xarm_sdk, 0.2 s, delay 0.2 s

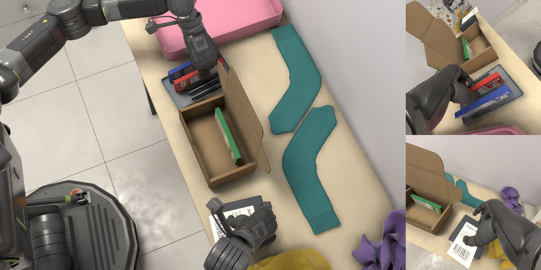R 603 -150 158, -9 40 -91, 99 17 -2, 40, tips 15 9 125, 15 85 125, 6 43 75, -10 40 66, -21 39 60. L 593 284 62, 0 0 -100, -27 96 0, 0, tips 15 -37 124, 16 -59 126, 7 -44 67, -10 -40 59, -21 -41 53. Base. Camera 456 -319 1206, 8 34 -94, 97 -24 0
right.set_servo_cartesian([603.1, -149.8, 158.1, -178.5, -23.9, 98.9])
right.set_gripper_position(357)
right.move_thumb(15.4, 8.8, 124.7)
right.move_index(15.5, 84.8, 125.5)
right.move_middle(6.2, 43.4, 74.7)
right.move_ring(-9.6, 39.8, 66.4)
right.move_little(-20.7, 39.0, 59.7)
left.set_servo_cartesian([592.7, 284.0, 61.5, -180.0, -0.1, -164.3])
left.set_gripper_position(0)
left.move_thumb(14.8, -36.7, 124.5)
left.move_index(15.7, -59.2, 125.5)
left.move_middle(6.6, -43.6, 66.6)
left.move_ring(-9.9, -40.2, 58.9)
left.move_little(-21.5, -40.6, 53.3)
base.move(0.0, 0.0, 0.0)

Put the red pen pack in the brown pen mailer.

right.set_servo_cartesian([603.0, -149.9, 158.2, -178.5, -23.9, 98.9])
right.set_gripper_position(354)
right.move_thumb(15.4, 8.7, 124.7)
right.move_index(15.5, 84.9, 125.5)
right.move_middle(7.0, 43.4, 74.1)
right.move_ring(-9.8, 40.2, 66.1)
right.move_little(-21.3, 39.0, 59.7)
left.set_servo_cartesian([584.9, 274.5, 126.0, -179.8, 0.0, -157.0])
left.set_gripper_position(1)
left.move_thumb(16.0, -51.0, 119.3)
left.move_index(17.8, -44.7, 120.4)
left.move_middle(6.6, -43.6, 63.6)
left.move_ring(-9.9, -41.0, 57.4)
left.move_little(-21.5, -41.6, 51.3)
base.move(0.0, -0.2, 0.0)
